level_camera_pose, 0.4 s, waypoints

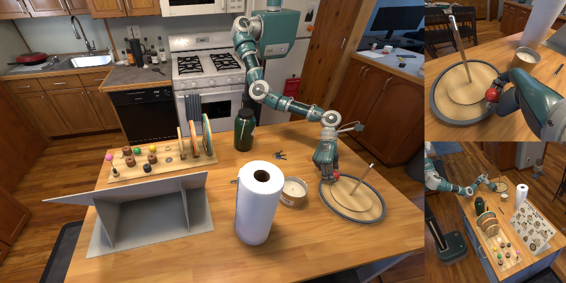R 464 619 514, 35 88 -33, -73 3 -68, 31, tips 15 20 125, 24 67 126, 6 64 126, -10 43 56, -22 42 51. Base. Camera 667, -2 64 77, 100 4 0
R616655378535588467427503432031t500500500i500500500m500500500r500500500l500500500 B500500500

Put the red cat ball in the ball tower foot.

R616658378534588466427502432016t501517497i499493498m500492497l501499501
